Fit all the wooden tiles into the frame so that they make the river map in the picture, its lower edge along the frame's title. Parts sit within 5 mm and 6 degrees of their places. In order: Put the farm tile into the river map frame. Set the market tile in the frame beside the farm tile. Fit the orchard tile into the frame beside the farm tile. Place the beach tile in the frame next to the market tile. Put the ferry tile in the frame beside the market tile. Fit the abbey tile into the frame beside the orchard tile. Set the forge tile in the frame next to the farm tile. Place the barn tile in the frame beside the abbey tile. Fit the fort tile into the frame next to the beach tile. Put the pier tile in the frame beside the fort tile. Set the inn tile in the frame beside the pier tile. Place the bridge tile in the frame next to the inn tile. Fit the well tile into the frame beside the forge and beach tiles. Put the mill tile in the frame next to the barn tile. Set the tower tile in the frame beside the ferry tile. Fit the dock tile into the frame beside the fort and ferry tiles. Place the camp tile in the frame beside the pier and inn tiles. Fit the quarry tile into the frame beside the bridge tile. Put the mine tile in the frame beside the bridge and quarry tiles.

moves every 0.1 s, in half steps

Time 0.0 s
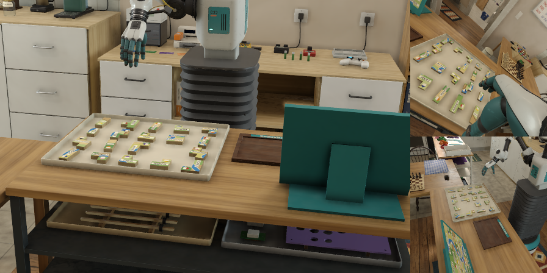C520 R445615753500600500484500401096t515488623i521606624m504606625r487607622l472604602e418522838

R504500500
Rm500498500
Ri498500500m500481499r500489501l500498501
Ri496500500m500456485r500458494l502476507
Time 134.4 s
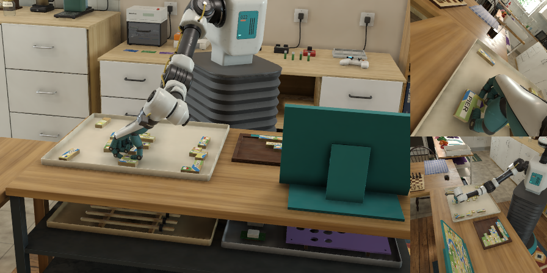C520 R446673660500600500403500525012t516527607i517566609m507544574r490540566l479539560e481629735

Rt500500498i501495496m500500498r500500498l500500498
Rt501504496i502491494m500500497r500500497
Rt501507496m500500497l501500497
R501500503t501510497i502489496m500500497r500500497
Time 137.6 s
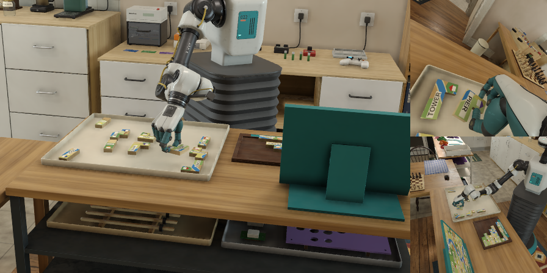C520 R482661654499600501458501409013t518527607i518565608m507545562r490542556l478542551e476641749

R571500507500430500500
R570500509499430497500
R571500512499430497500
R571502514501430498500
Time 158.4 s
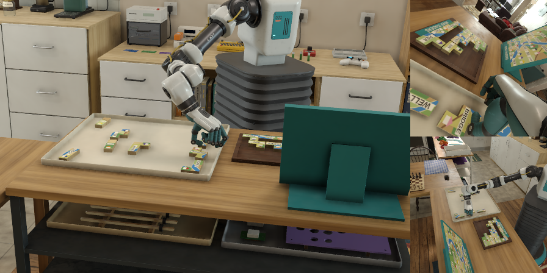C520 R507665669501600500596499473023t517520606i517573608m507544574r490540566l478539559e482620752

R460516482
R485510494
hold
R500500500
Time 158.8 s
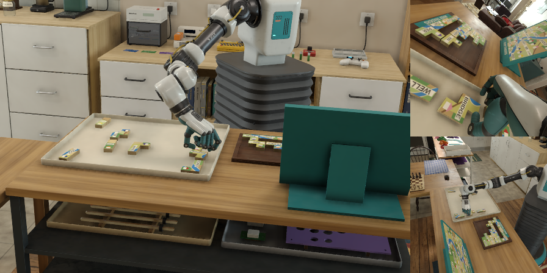C520 R504667667500600500596500472023t517520606i517573608m507544574r490540566l478539559e484620750

hold
hold
R499512502498500499500
R499522502
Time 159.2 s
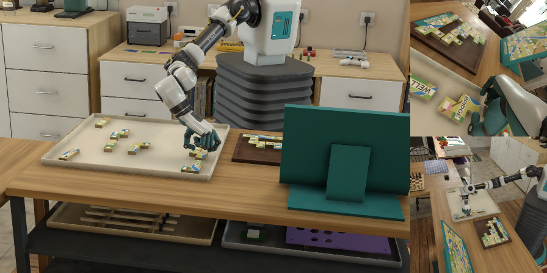C520 R503668667500600500596500472023t517520606i517573608m507544574r490540566l478539559e484620750

R499528502
R502526501
R502522501
R502514501
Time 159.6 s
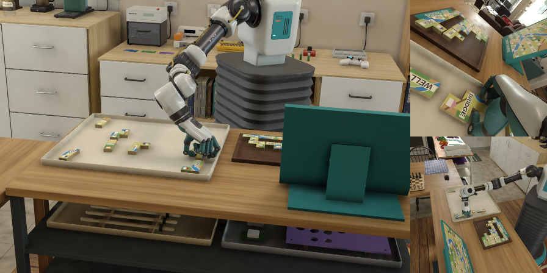C520 R503673667500600500596500472023t517520606i517573608m507544574r490540566l478539559e486622750

R501506503
hold
hold
Rt500506500i500494500
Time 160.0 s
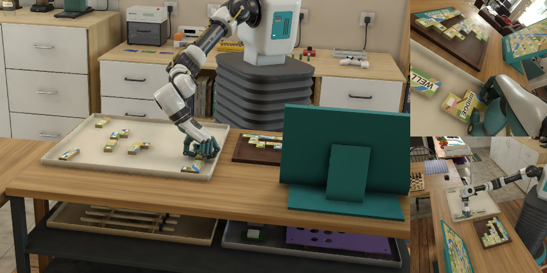C520 R503673667500600499596499472023t517520606i517573607m507544574r490540566l478539559e486622750

Rt500512500i501488500
Ri501488500
Rt501508500i501495500
Rt500498499i500498498r500500499
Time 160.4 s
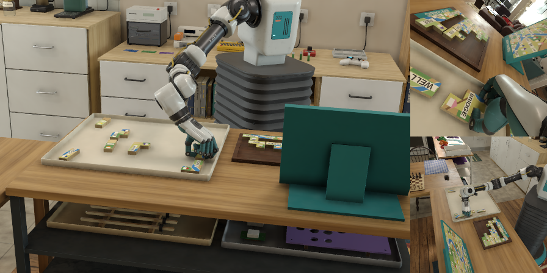C520 R503673667500600499596500472012t517527608i517566609m507544574r490540566l478539559e486622750

Rt500502497i501494496m500500497r500500497l501500498
Rt501506496i502490495
Ri502492496m500500497r500500497l501501497
Rt501510496i502489496m500500497r500500497
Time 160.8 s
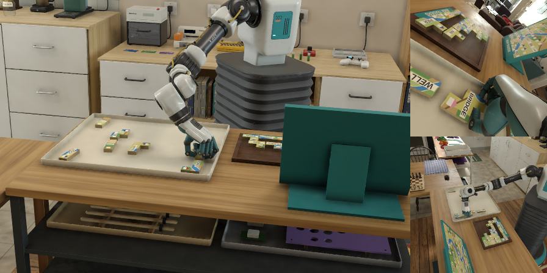C520 R503673667500600500596500472012t518527607i518565608m507544571r490540563l479540557e486622750

Rm500500497r500500497l501500498
Rm500500497r500500497l500500498
Rm500500497r500500497l500500498
R500494500
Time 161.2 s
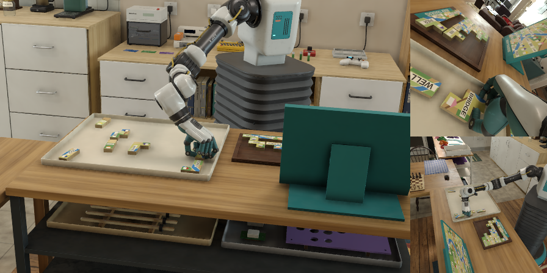C520 R503673667500600500596500472012t518527607i518565608m507544567r490540559l479540554e486622750

R502484501i502488495m500500497r500501497l500501498
R508468502
R517454506
R539452511500498500500t500509496m500501498r499501499l500501498
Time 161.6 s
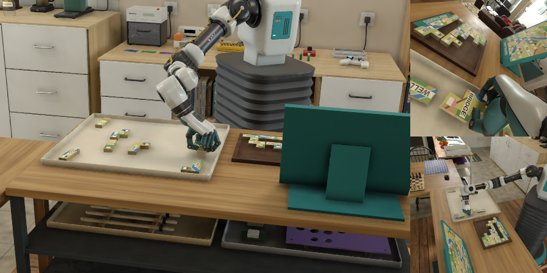C520 R505666668500600499596500472012t518527607i518565608m507544564r490541557l479541552e484620751

R568460517500494500500
R595476522501492498500
R607490524501492498500r500502499
R611502526500492500500
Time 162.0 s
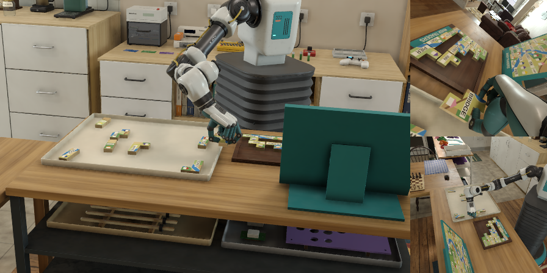C520 R524662672500600500597500478013t518527607i518565608m507545563r490543556l478542551e486624752

R612512527500492500500
R609520525501492498500
R601522523501492498500
R578520518500494500500
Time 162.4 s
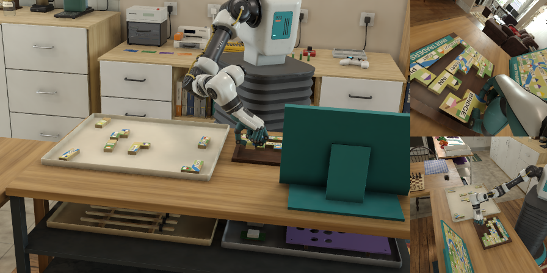C520 R545666676501600500599499483013t518527607i518565609m507545563r490543556l478542551e500635752

R550516512500496500500
R523512507
R509506505
hold
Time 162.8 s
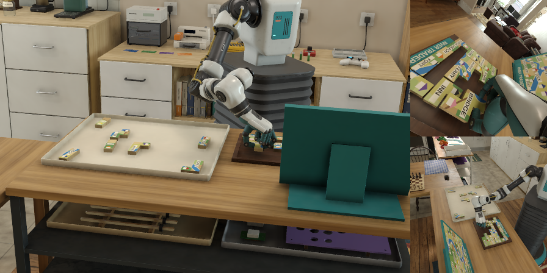C520 R550667677501600500599499484013t518527607i518565609m507545563r490543556l478542551e506638752

hold
hold
R499504502
R499508502
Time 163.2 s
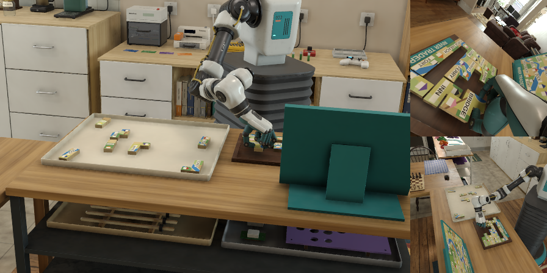C520 R550668677501600500599499484013t518527607i518565609m507545563r490543556l478542551e506638753

R499512502
R502516501
R501518503
R503518504
